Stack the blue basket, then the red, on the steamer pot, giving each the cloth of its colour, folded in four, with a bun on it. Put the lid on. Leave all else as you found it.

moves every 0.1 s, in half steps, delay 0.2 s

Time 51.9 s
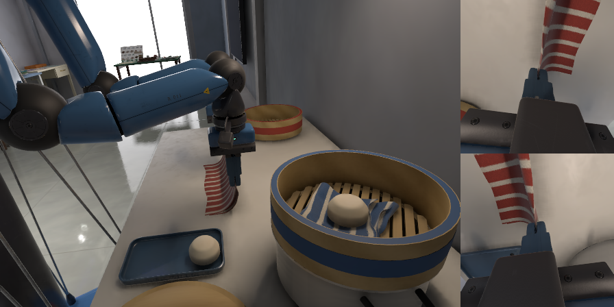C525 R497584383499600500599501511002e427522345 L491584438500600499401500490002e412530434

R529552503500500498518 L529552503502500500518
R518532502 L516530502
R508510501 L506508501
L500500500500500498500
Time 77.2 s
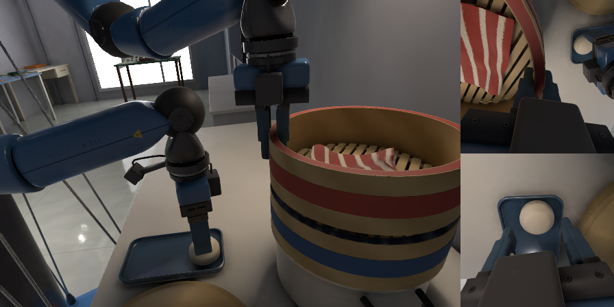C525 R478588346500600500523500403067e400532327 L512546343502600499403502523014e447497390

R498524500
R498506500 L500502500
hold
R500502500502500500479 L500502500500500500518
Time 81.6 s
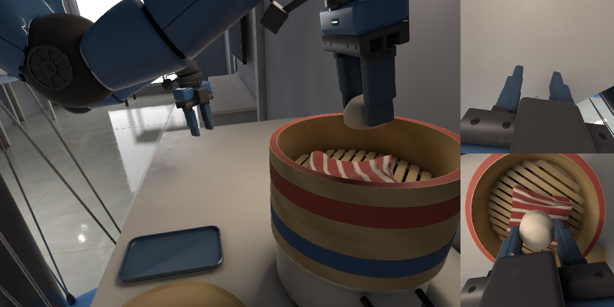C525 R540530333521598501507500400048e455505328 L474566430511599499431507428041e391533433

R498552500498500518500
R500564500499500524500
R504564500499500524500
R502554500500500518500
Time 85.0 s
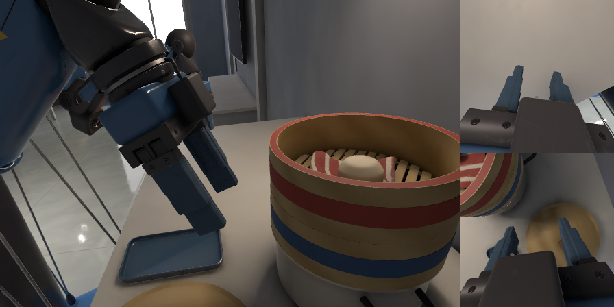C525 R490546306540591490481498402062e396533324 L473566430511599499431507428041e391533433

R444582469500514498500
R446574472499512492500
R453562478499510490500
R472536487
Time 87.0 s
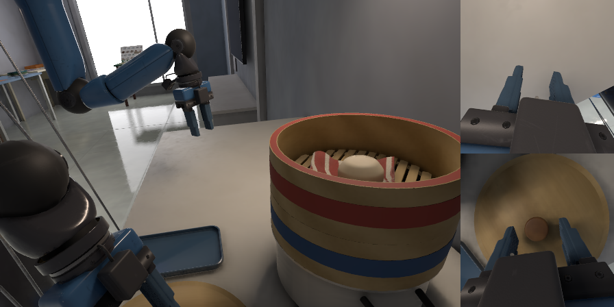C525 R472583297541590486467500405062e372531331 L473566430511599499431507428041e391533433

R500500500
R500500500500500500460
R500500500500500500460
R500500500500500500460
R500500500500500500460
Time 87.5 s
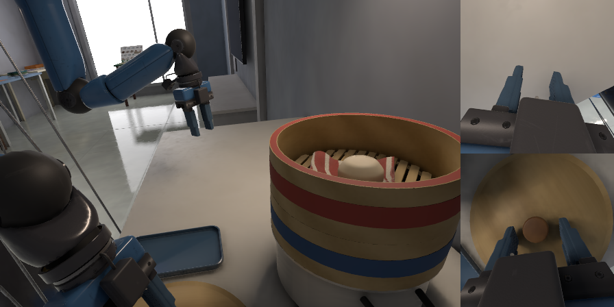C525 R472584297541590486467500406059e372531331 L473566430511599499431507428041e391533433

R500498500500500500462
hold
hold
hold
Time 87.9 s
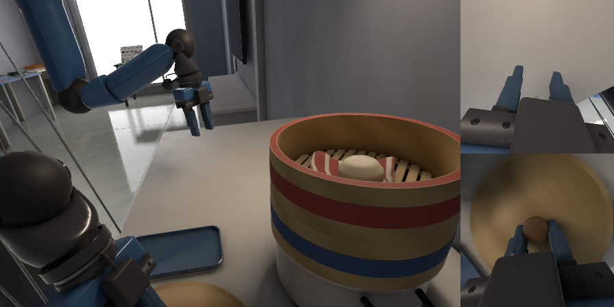C525 R472584297541590486467500406033e372531331 L473566430511599499431507428041e391533433

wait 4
R500468500
R502438502
R506416503498500496500
R511404507497500490500
R515398508497500488500
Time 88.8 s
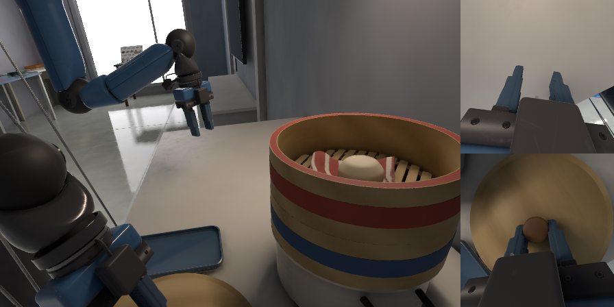C525 R472575297541590486467500406033e372531331 L473566430511599499431507428041e391533433

R517396508497500488500
R517396510497500488500
R517396510496500486500
R519396510494500487500
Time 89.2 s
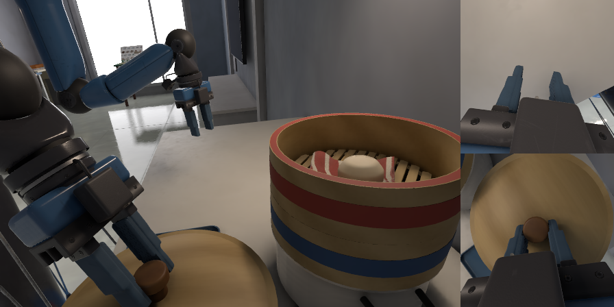C525 R475553299549586483467500406033e375531329 L473566430511599499431507428041e391533433

R522396511495498489500
R532404518497494490500
R548414526499492492500
R565428534500486496500
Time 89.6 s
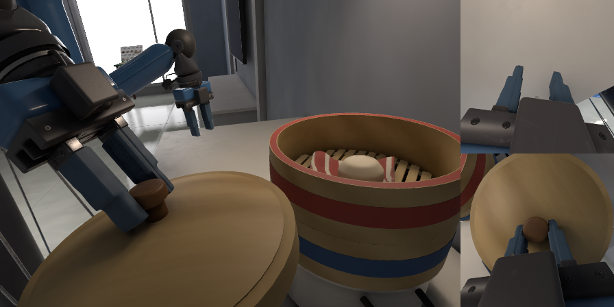C525 R479531301556580481468500405033e387533325 L473566430511599499431507428041e391533433

R576442541500482498500
R584460546500480498500
R589478550500478498500
R589494552500478502500
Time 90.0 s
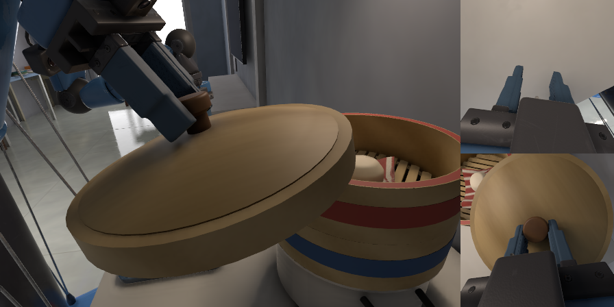C525 R494516309560579487479500402033e410531323 L473566430511599499431507428041e391533433

R589504552499478510500
R591508551500480518500
R591510551503480522500
R591510551502482518500
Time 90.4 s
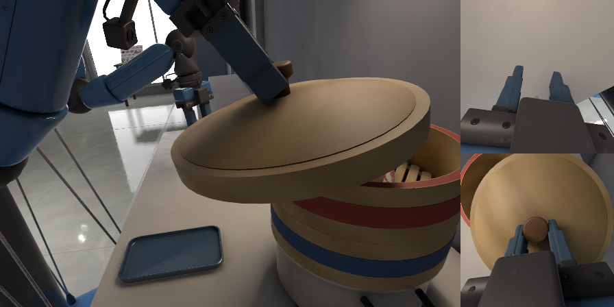C525 R514516321557582496495499400033e428524324 L473566430511599499431507428041e391533433

R589510550500486514500
R576510545499492508500
R561510535500498504500
R533506520
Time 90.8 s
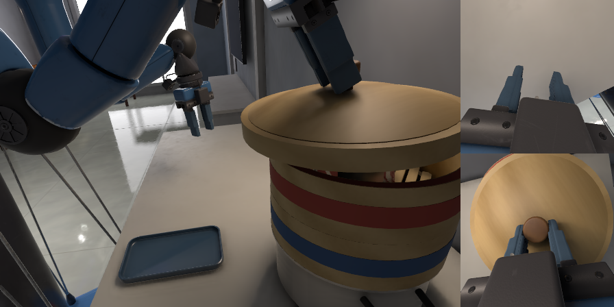C525 R534518332545589503507500400033e445514328 L474566430511599499431507428041e391533433

R509502505
R500500498
hold
R498500498
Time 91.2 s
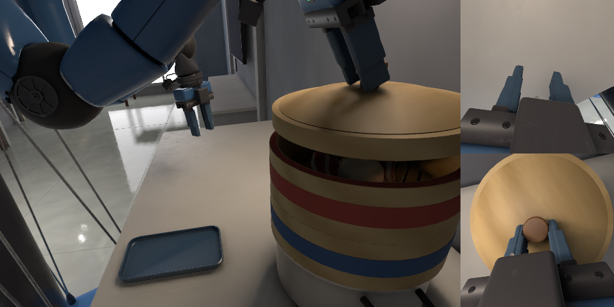C525 R540520336544590503507500400033e448512329 L474566430511599499431507428041e391533433

R494512497
R491522493500500502500
R493522495
R496516497
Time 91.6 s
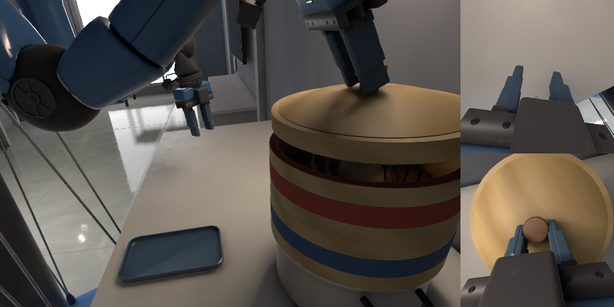C525 R539522335544590503507500400033e447513328 L473566430511599499431507428041e391533433

R498514498
R500514500500500500529
hold
R498502500
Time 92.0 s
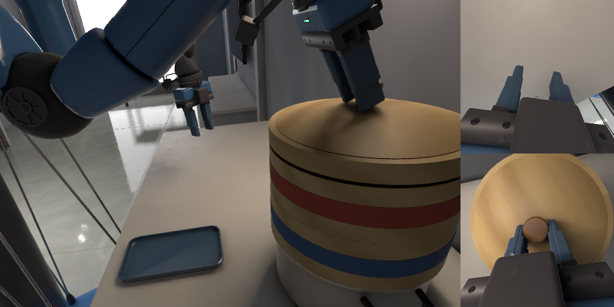C525 R539526334543590503507500400033e445514328 L473566430511599499431507428041e391533433

hold
hold
hold
hold
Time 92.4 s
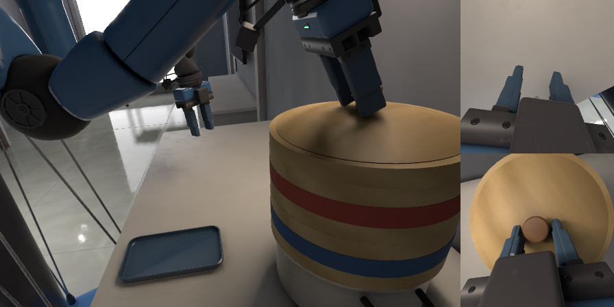C525 R539526334543590503507500400056e445514328 L473566430511599499431507428041e391533433

hold
R500472500
R494448501500500498504
R468448498500500496500
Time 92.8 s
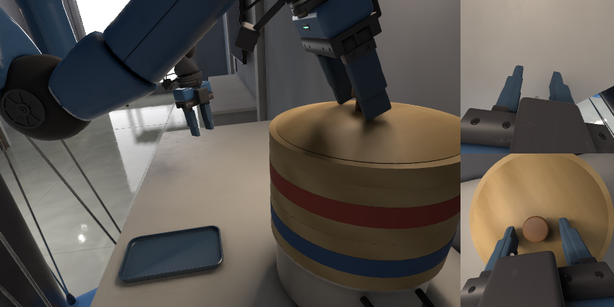C525 R538524334543590503507500400062e446514328 L473566430511599499431507428041e391533433

R435464496501500492509
R415484494502500484500
R407500493502500480505
R403508494500500482500
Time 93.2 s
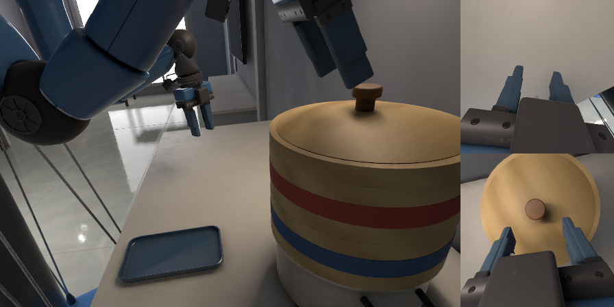C525 R527516334550587504507500400071e438519328 L474566430511599499431507428041e391533433

R405510495500500486504
R415510496502500496500
R429510497
R459506497498500504500
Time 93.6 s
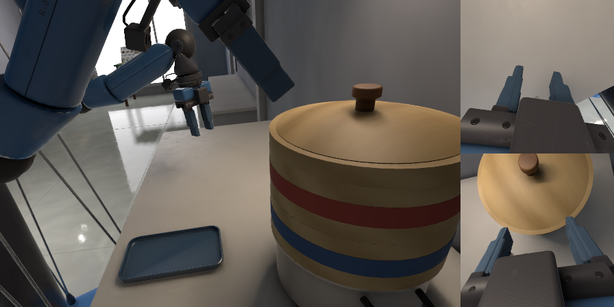C525 R506518332558581504507500400080e418528326 L473566430511599499431507428041e391533433

hold
R500500500
hold
hold
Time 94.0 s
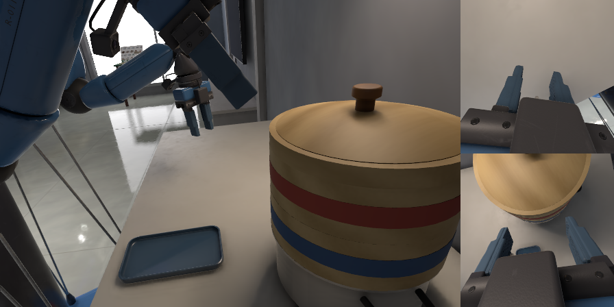C525 R501519332557582504507500400080e414529326 L473566430511599499431507428041e391533433

R498500500
hold
hold
hold
hold
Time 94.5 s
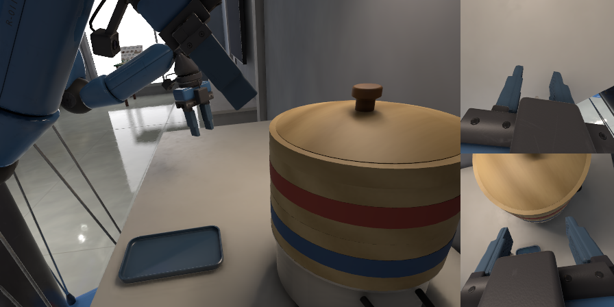C525 R501519332557582504507500400080e414529326 L473566430511599499431507428041e391533433

hold
hold
hold
hold
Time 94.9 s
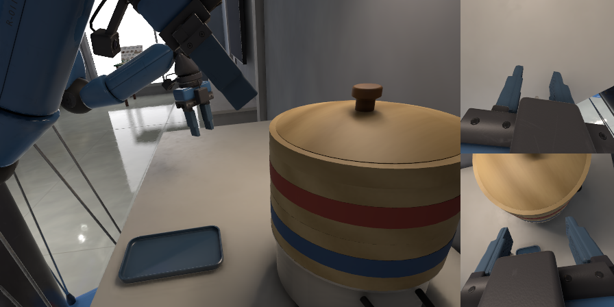C525 R501519332557582504507500400080e414529326 L473566430511599499431507428041e391533433

hold
hold
hold
hold
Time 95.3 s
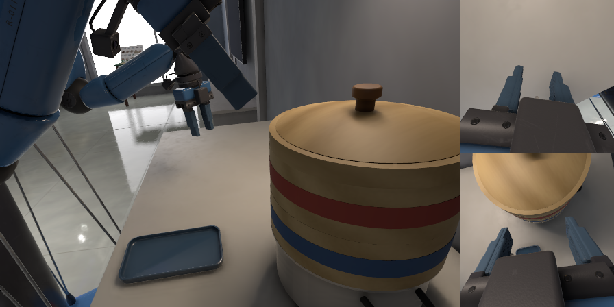C525 R501519332557582504507500400080e414529326 L473566430511599499431507428041e391533433

done
